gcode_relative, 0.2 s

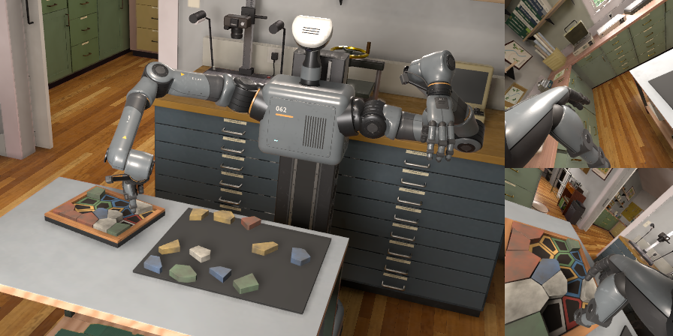R 456 -437 73, -10 -3 -99, -80 -59 10, 36, tips 17 10 124, 27 82 125, 6 44 75, -13 40 67. L 371 401 384, 0 0 -100, -96 -29 0, 96, tips 17 13 122, 29 -106 123, 6 -107 125, -18 -107 121. Base. Camera 1947 373 990, -87 -25 -42, -30 95 6

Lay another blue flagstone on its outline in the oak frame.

T1 G91 G1 X20.2 Y42.6 Z-0.1 A0.0 B-0.5 C13.9 S36.7
